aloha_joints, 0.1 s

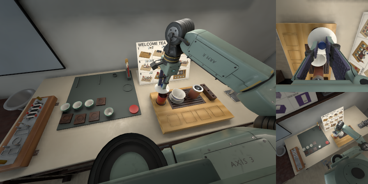R joints 96 106 -68 117 -65 101 -64, 548 -214 176, 0 1 -100, 100 1 0, 19. Torso joints 604. Base. Head -11 50. Camera 231 -15 529, 63 -12 -77, -19 -98 0
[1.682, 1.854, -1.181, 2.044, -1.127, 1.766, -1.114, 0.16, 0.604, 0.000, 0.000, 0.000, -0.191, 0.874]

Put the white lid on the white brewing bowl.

[1.753, 1.855, -1.199, 1.963, -1.157, 1.787, -1.269, 0.11, 0.603, 0.000, 0.000, 0.000, -0.192, 0.874]
